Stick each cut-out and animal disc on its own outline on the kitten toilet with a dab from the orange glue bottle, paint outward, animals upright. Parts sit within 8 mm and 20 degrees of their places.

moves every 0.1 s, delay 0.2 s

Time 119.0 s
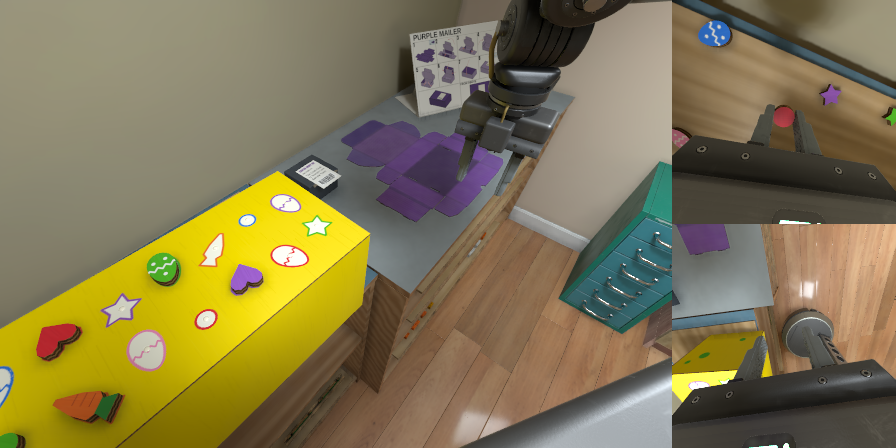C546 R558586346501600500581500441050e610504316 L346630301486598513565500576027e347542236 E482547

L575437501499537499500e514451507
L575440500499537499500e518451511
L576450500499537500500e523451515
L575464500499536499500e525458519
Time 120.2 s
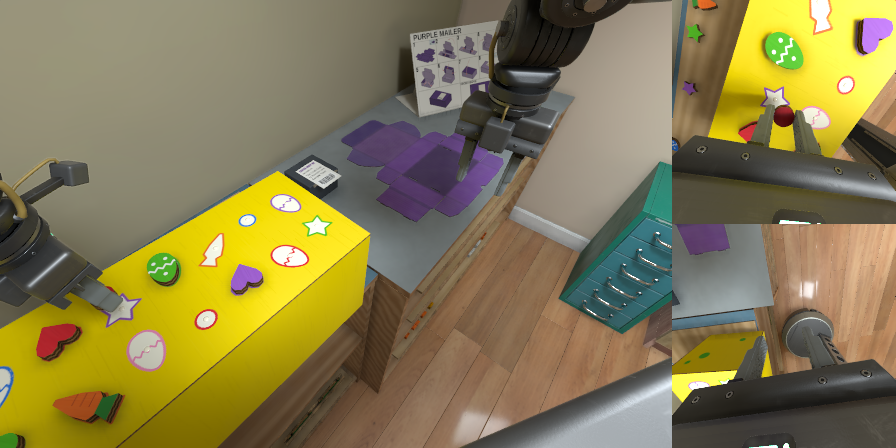C546 R557586346501600500581500441050e609504316 L435594301510599514578501437027e375506265 E482547

L549504499499523499500e535497528
L529507499499514499500
L511506499500506499500
L502503499
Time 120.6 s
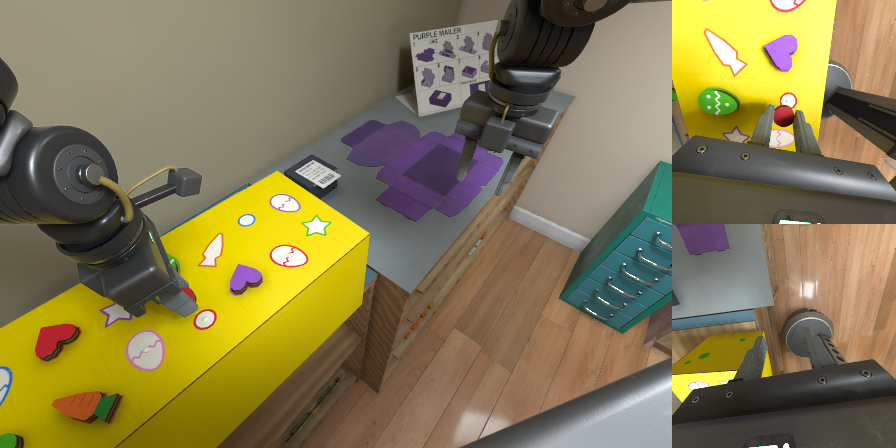C546 R557586346500600500581500441050e609504316 L455595301514599509553500415027e389505277 E482547

hold
hold
hold
L501504500
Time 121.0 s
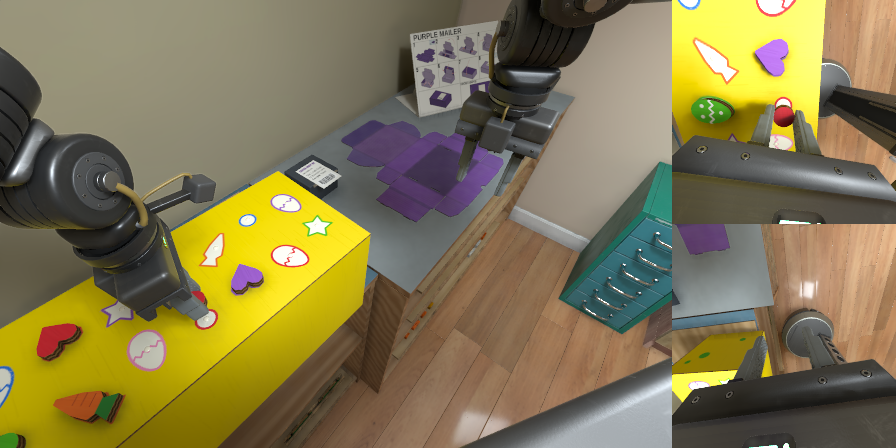C546 R558586346501600500581500441050e610504316 L456596301515598509551500414027e390506278 E482547

L501509500
L500518500
L500523500
L500521500
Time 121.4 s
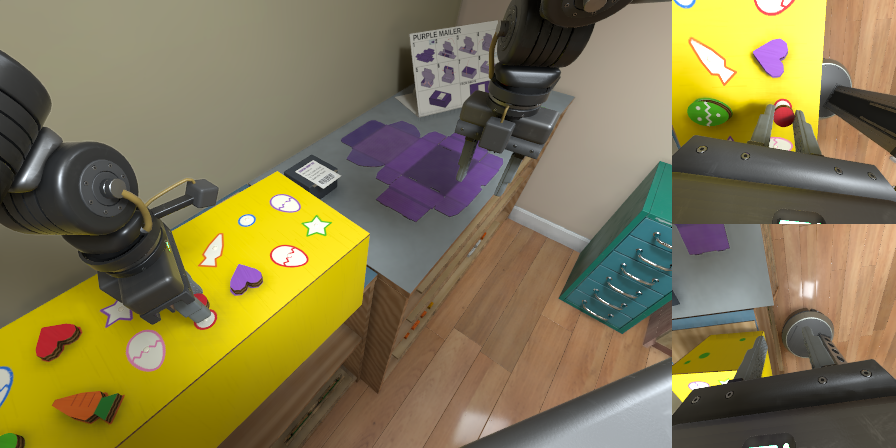C546 R557586346500600500581500441050e609504316 L456600301515598509551500414027e390508280 E482547

L500513500
L500506499
L500502499500500500510
hold
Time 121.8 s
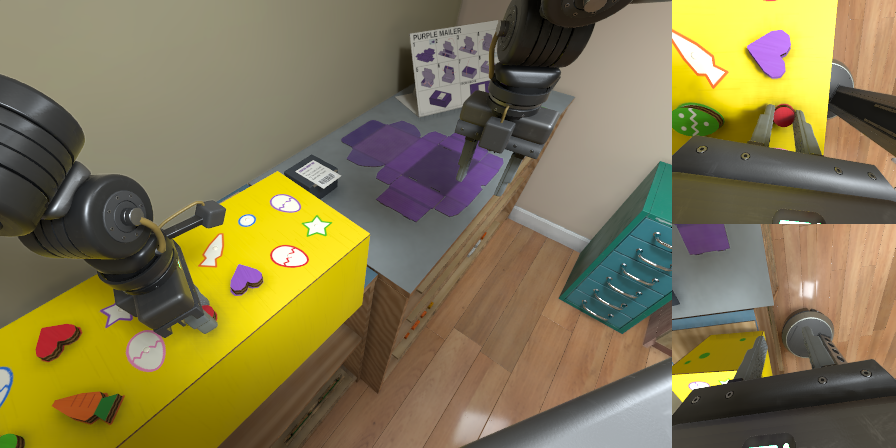C546 R557586346500600500581500441050e609504316 L456606301515598509551500414027e391513283 E482547

hold
hold
hold
hold
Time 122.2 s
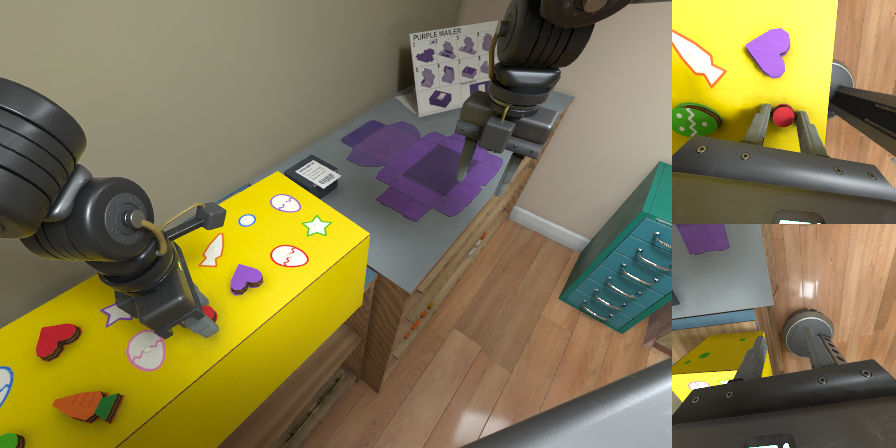C546 R557586346500600500581500441050e610504316 L456606301515598509551500414037e391513283 E482547

L499492500
L495483499500499500522
L482469498499495501500
L465461496499491502500e476473462
L446466495498486503500e466479454
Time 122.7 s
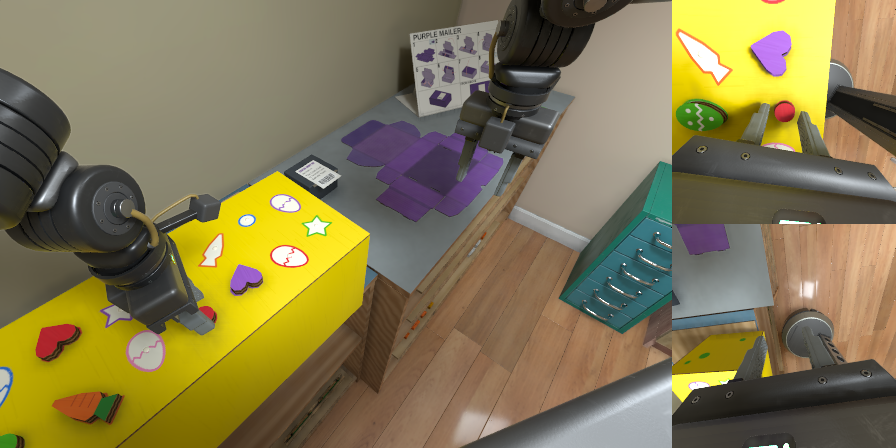C546 R557586346500600500581500441050e609504315 L453600300514599509554500416055e388509278 E482547

L431480493497482503500e460492452
L425493493496480503500
L422498494496479504500
L423501493496479504500
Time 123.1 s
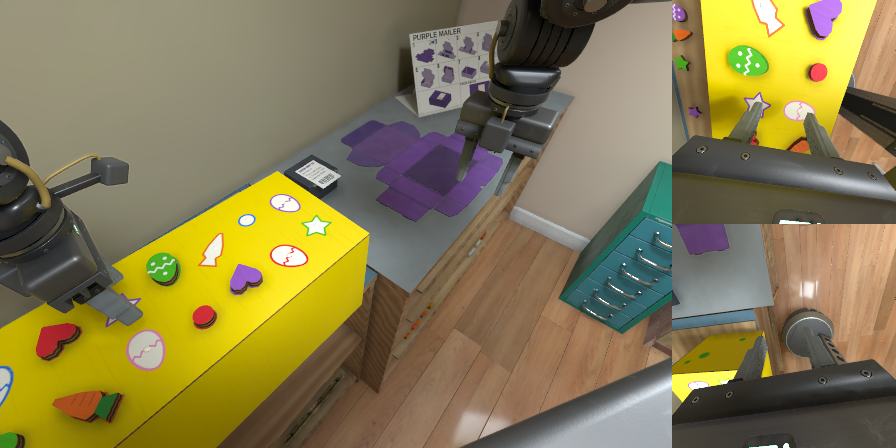C546 R557586346500600500581500441050e610504316 L428590298508599508572500430059e372504260 E482547

L424501493496479504500e475506461
L424503492495480503500e482502464
L424507492495480503500e484506470
L424523493495480503500e482520481
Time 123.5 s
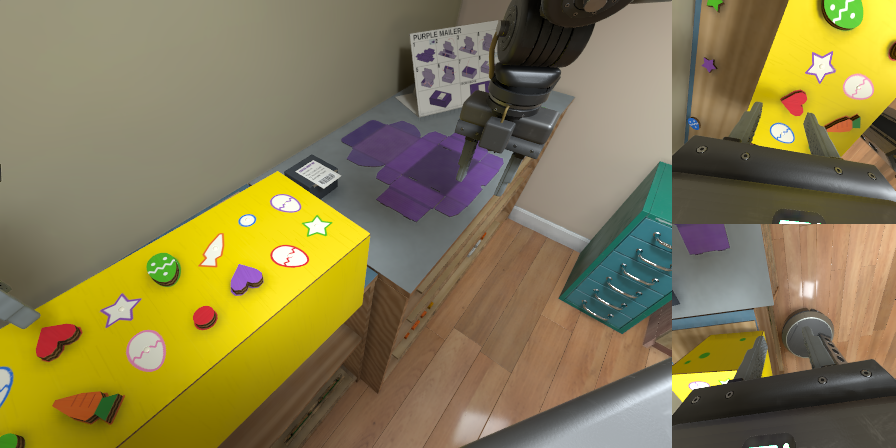C546 R558586346500600500581500441050e610504316 L397590295503600504589499454059e361508243 E482547

L423541493495480503500e481530490
L425556493495480503500
L429563493495481502500
L442564491497482502500
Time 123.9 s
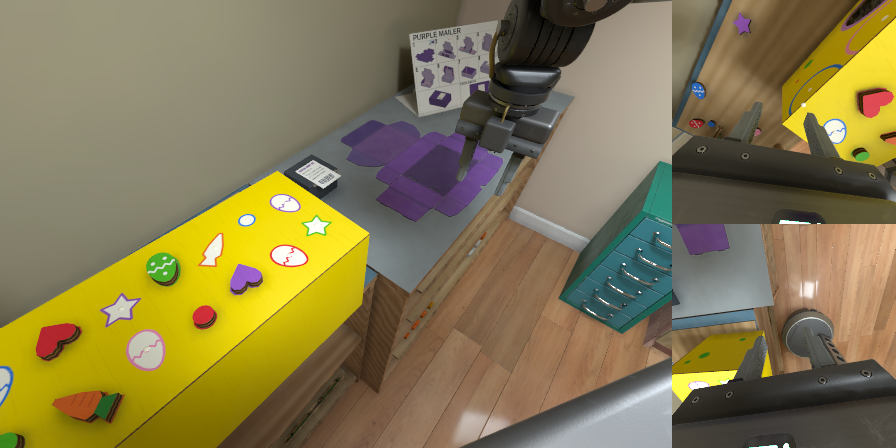C546 R557586346500600500581500441050e610504316 L367604292501600497598499480059e353519237 E482547

L453559487499481502500
L454543479503474502500e485536477
L447526470505466503500
L440511463506460503500
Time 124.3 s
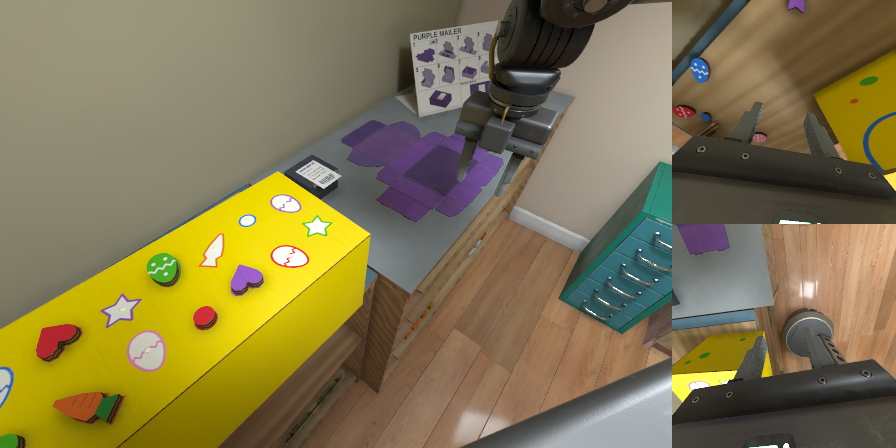C546 R557586346500600500581500441050e610504315 L346627287501600495599499510059e347534234 E482547

L436504460506457503500
L435500460506455504500
L435502460505456505500
L435511460503456506500
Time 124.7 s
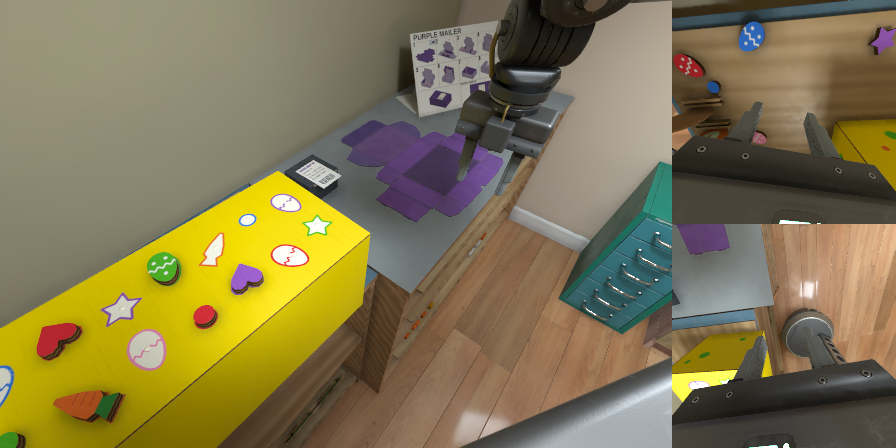C546 R558585346500600500581500441050e610504316 L321630272498600503577499564059e343542216 E482547

L434524459502456507500e498520492
L436540460502457507500
L440549462501460507500
L456540473500471506500
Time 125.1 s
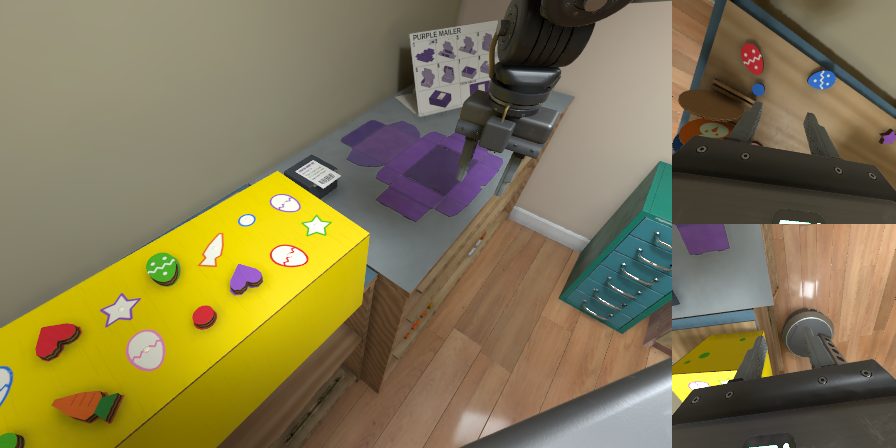C546 R557585346500600500581500441050e609504316 L294639255489599503526500597059e342550211 E482547

L475524486500484504500
L490510495500493502500
hold
hold
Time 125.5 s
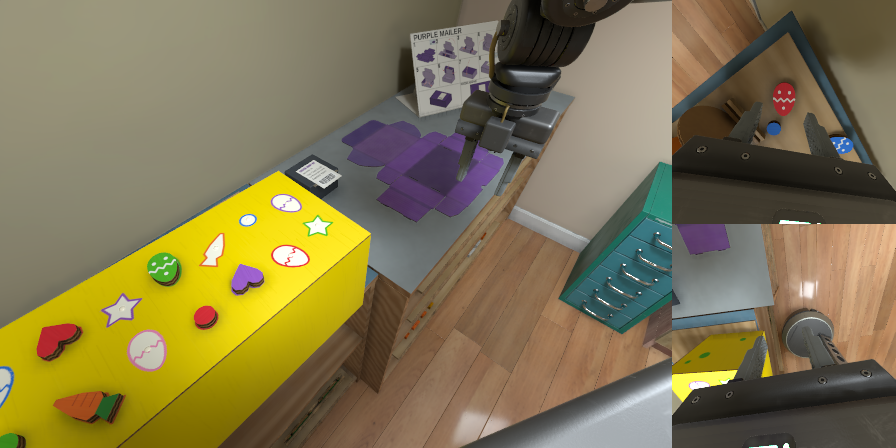C546 R558586346500600500581500441050e610504316 L282651247484599500497500600059e343557218 E482547

hold
hold
hold
L499503501500506501500
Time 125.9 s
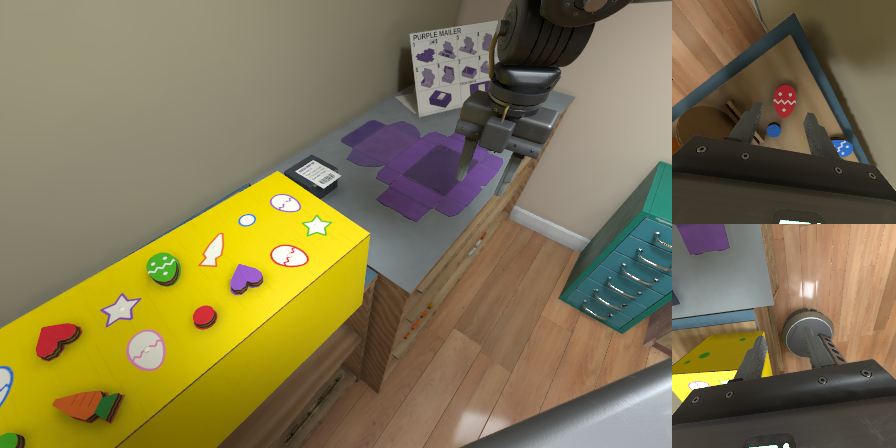C546 R558585346500600500581500441050e610504316 L282651247483599499496500600059e343557218 E482547

L499508501500511500500
L499517500500514500500e501513500
L498524500500515500500e501519503
L498529499500510500500
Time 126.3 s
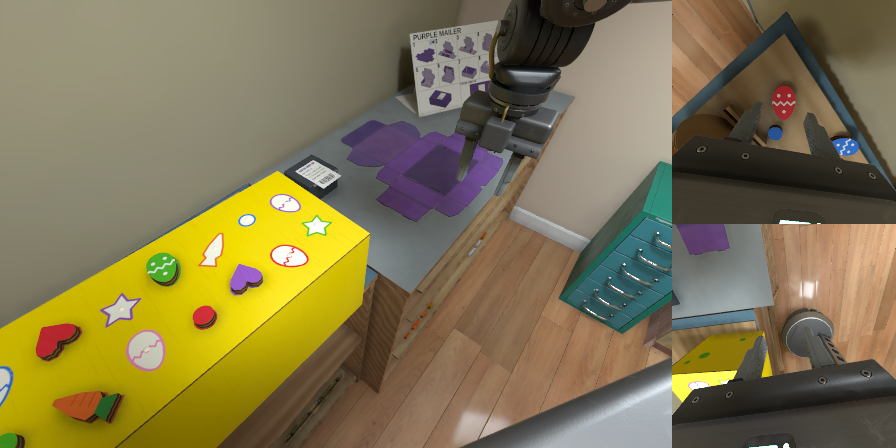C546 R557586346500600500581500441050e609504316 L281654247483599502509500600059e343559219 E482547

L499528500
L500520501
L500511500
L501504501
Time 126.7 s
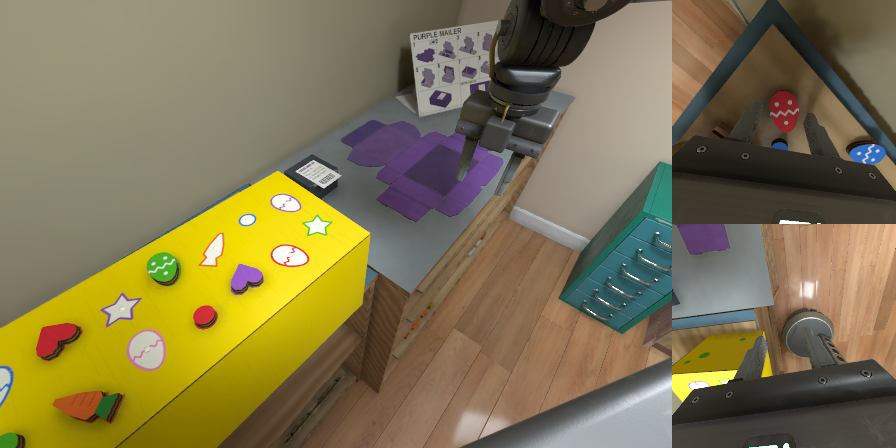C546 R558585346500600500581500441050e610504316 L281665247483599503518500598059e344567222 E482547

hold
hold
L500500499500500500480
hold
hold
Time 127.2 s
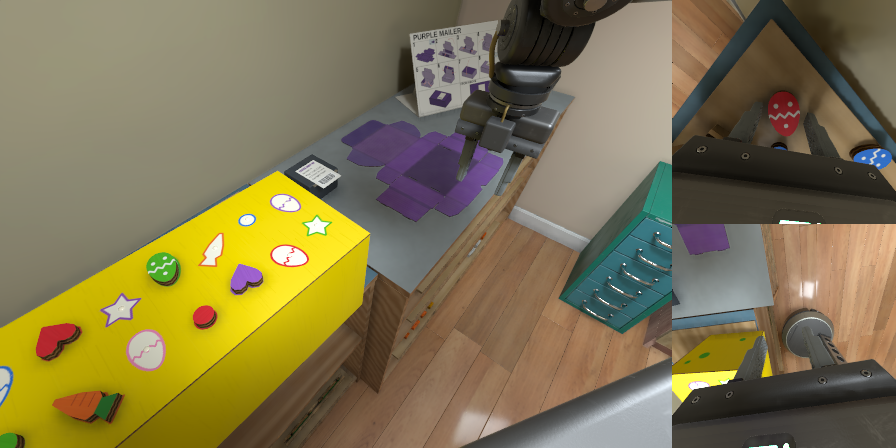C546 R558585346500600500581500441050e610504316 L281666247483599503518500598059e344568222 E482547

hold
hold
hold
L500494500500500500495
L500486500
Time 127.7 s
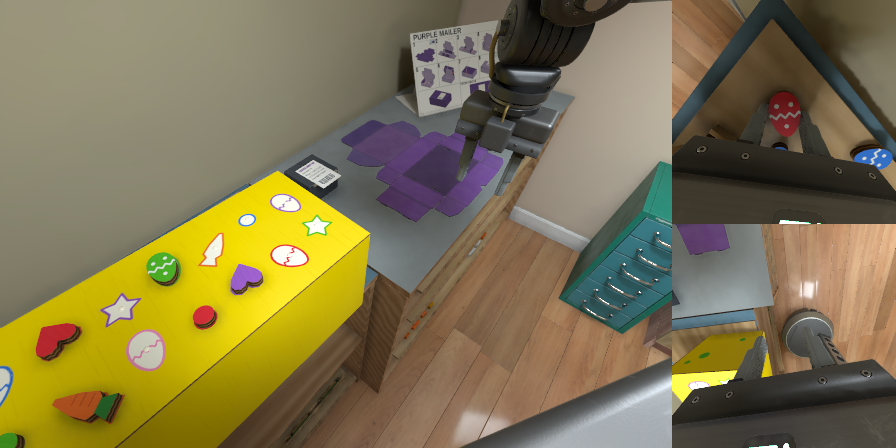C546 R558585346500600500581500441050e610504316 L281666247483599503518500598042e344568222 E482547

L500469501
L503453504
L512442515500501500500
L523440528500502500500
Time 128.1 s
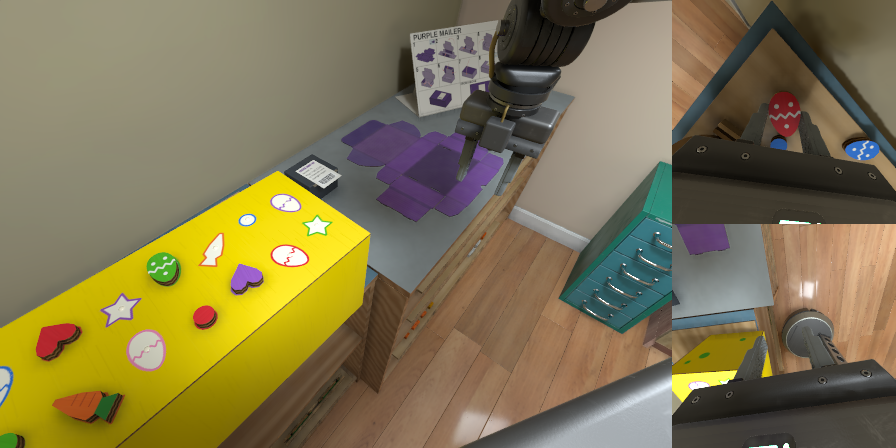C546 R558585346501600500581499441050e610504316 L281654248483598503518500598042e343560218 E482547

L534438543500504499500
L541437553499505499500
L546436559499505500500e503468522
L548437558499505500500e506460529
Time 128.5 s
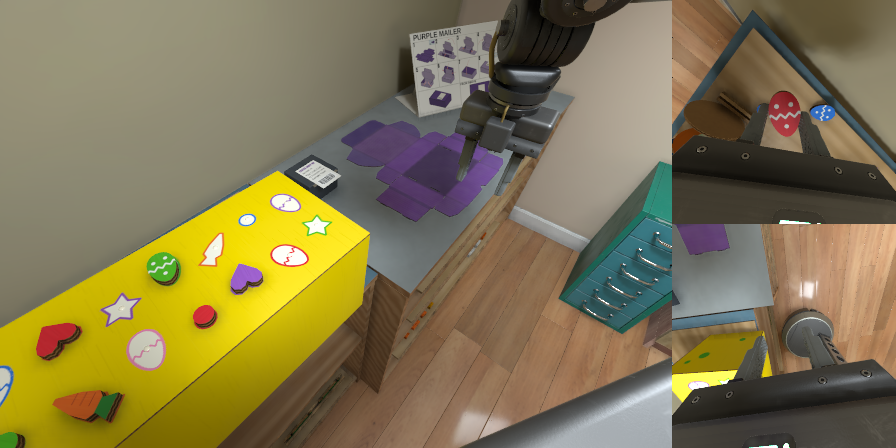C546 R558585346501600500581500441050e610504316 L293629263483598504522500597042e343549215 E482547

L549437555500505499500e511450531
L550439553500505499500e516447534
L551449550500504499500e519452536
L553462548499504500500e520463536
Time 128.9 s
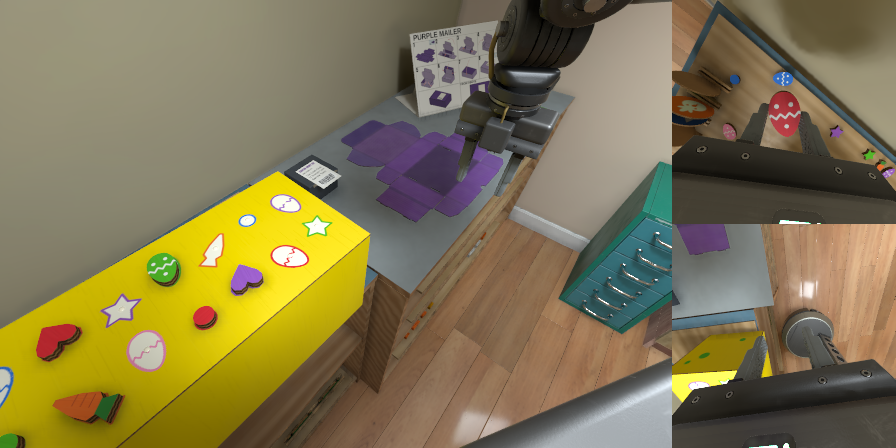C546 R558586346501600500581499441050e610504316 L312604285483598506529500596042e347531226 E482547

L554479545499505500500e519474535
L556493542500505499500e518480533
L558499539500505499500e518485532
L561500536501505499500e518489532
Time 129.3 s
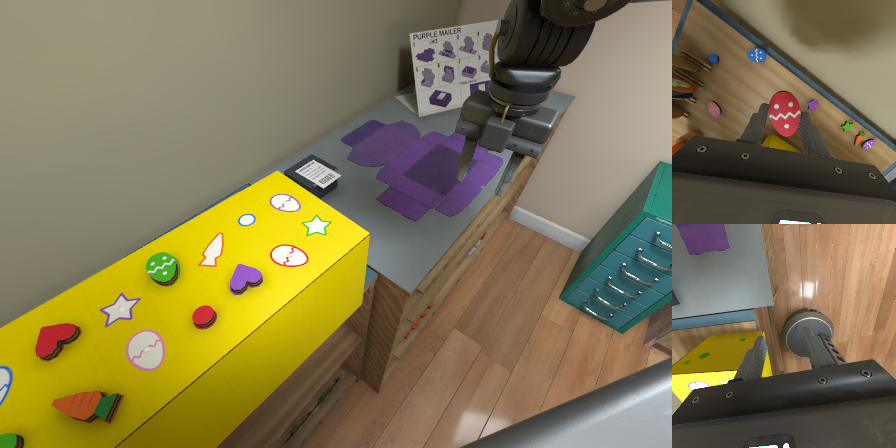C546 R557585346500600500581500441050e609504316 L334594304483598506535501594042e354518240 E482547

L564500533500505499500e519492532
L565500530500505499500e523487532
L568500527500505500500e527484532
L571500523501505500500e529486531
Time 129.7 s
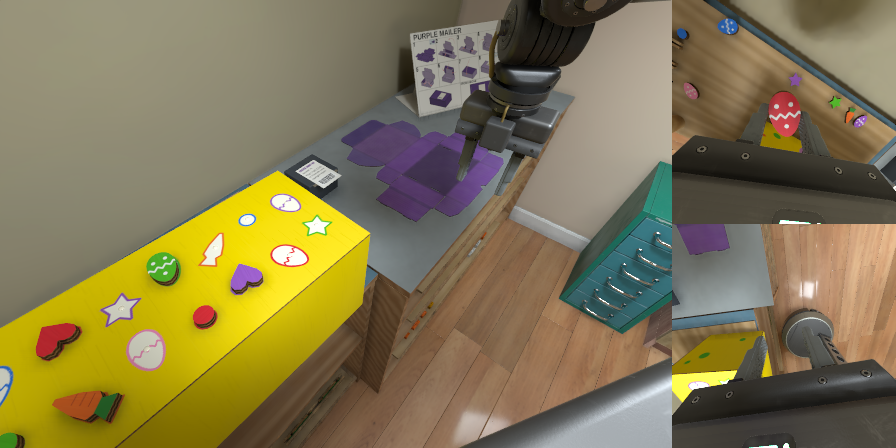C546 R557585346501600500581500441050e610504316 L360594317484598507542500591042e363514254 E482547

L574499519501505499500e529490531
L574500515500505499500e531492531
L576500513500505499500e535492532
L579500510500505500500e544486531
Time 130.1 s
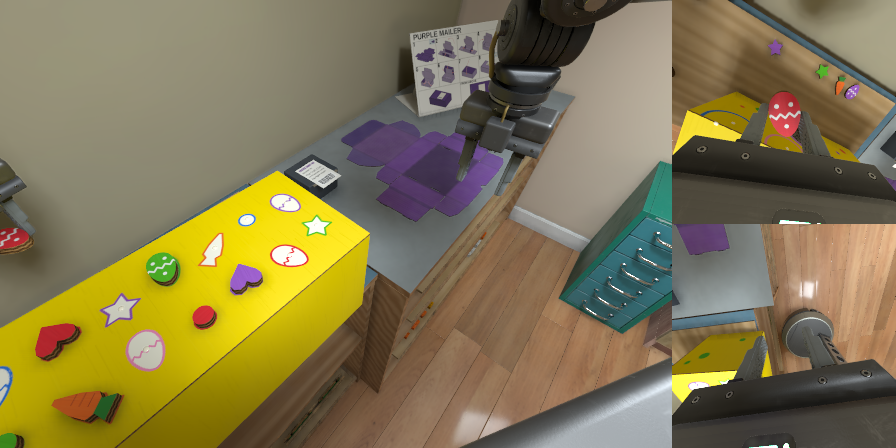C546 R557585346500600500581500441050e609504316 L389594325484598509548500588042e375509266 E482547

L582499507500505500500e550484530
L583499505500505499500e552488529
L584499503500505499500
L586500500500505499500
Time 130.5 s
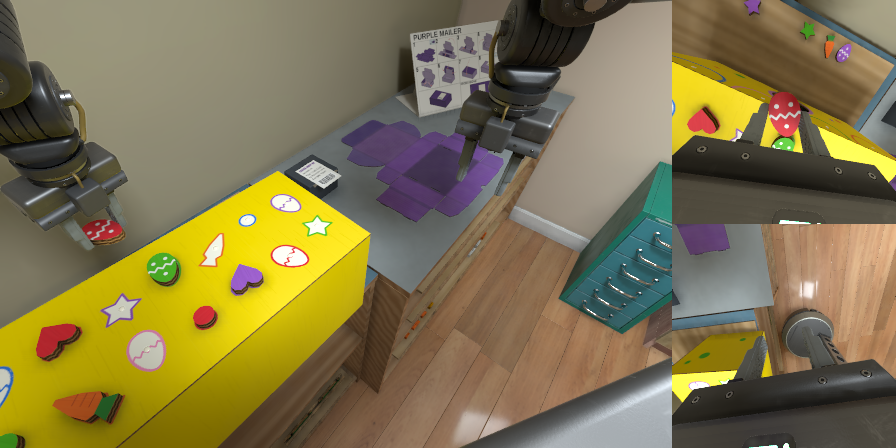C546 R557586346500600500581500441050e609504316 L422594329485598510554500584042e394503279 E482547

L587500498500505500500
L588500498500505500500e568500520
L586500497500504499500e569500514
L578501496500504499500
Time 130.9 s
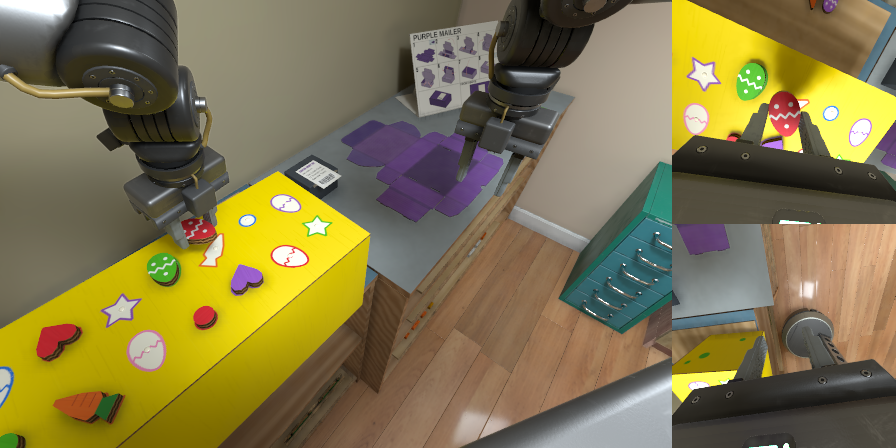C546 R558586346501600500581499441050e610504316 L458594328485598510559500580042e420503289 E482547

L556504496500503499500
L531506498
L511505500500501499500
L502502500
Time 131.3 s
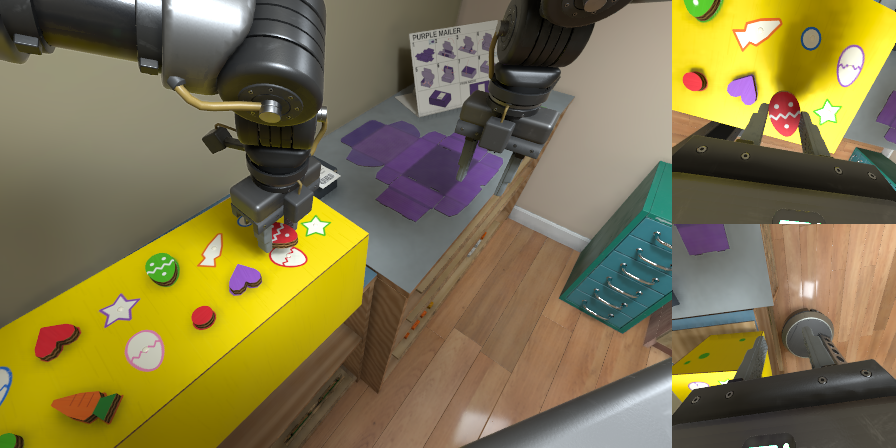C546 R557586346500600500581500441050e609504316 L481595327486598511562500578042e439505292 E482547

hold
hold
L500500500
L499502501
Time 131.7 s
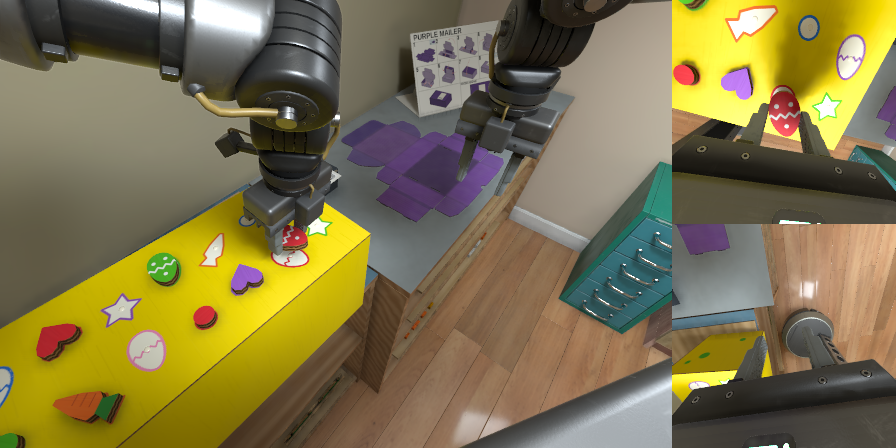C546 R557586346500600500581500441050e610504316 L483596327487599511563500578042e441505292 E482547

L498506501500501500500
L498513501
L498522501
L499524500
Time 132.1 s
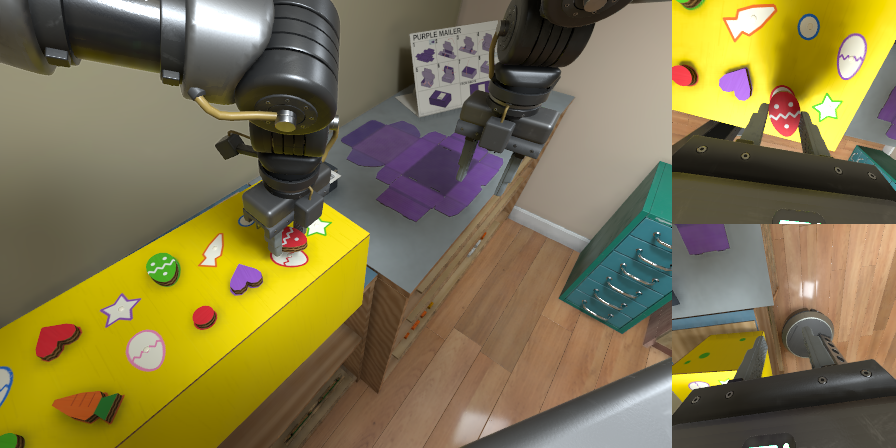C546 R557586346500600500581500441050e610504316 L482598327487599511564500577042e440507293 E482547

L500518500
L500509500
L500503500
L500501499500500500510
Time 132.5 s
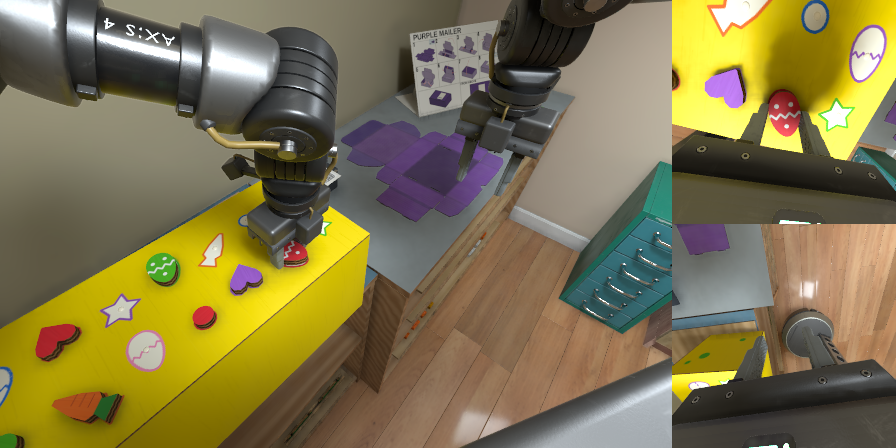C546 R557586346500600500581500441050e609504315 L482606327487599511564500577042e440512296 E482547

hold
hold
hold
hold
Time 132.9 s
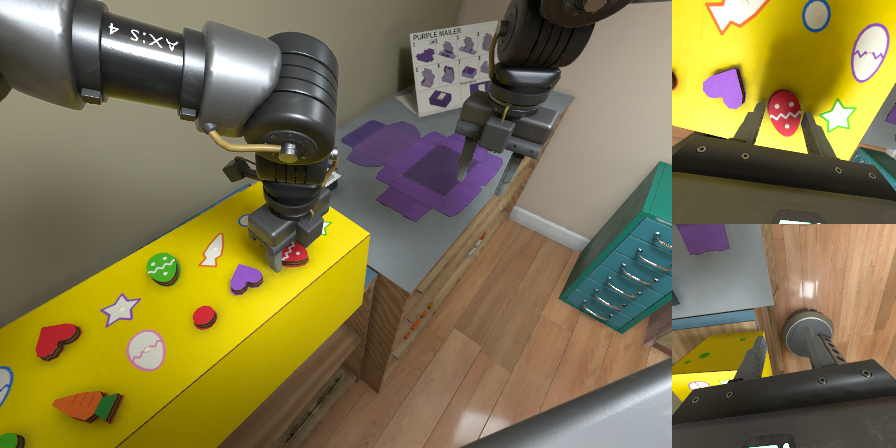C546 R557586346500600500581500441050e609504316 L482606327487599511564500577052e441512296 E482547

hold
hold
hold
L499500500
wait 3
L500492499
L498485499500500500511
L489479499500497500500
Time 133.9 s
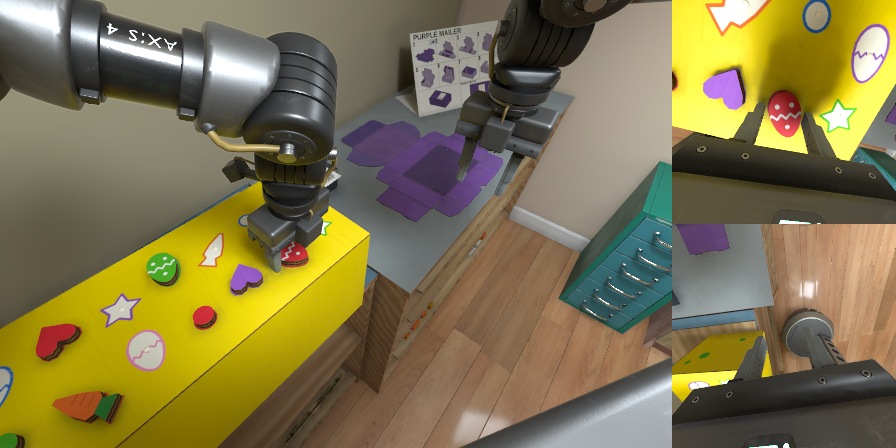C546 R557586346500600500581500441050e609504316 L482605327487599511564500577052e440511296 E482547

L476479499500493500500
L457485499499487499500e463489492
L441494500499482498500e449495492
L430500499499479497500e440500490
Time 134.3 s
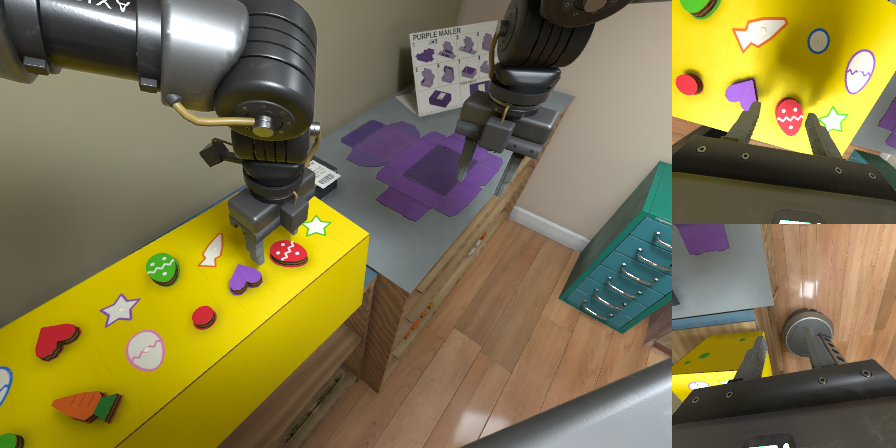C546 R557586346500600500581500441050e609504316 L473598327486599509556500583063e432506293 E482547

L428501499499479497500e444497485
L428500499499479498500e448495481
L429499499499478498500e450497479
L430500498499479498500e451503479
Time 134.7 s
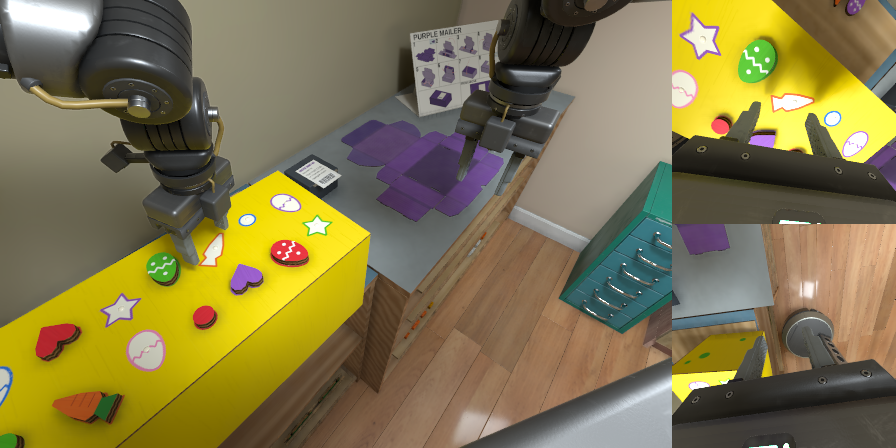C546 R558585346500600500581500441050e610504315 L445598327488599504529499596063e409505287 E482547

L429500499499478498500e453506478
L428500499500478498500e457508477
L429501500500478497500e461509477
L430506500500479497500e464512479
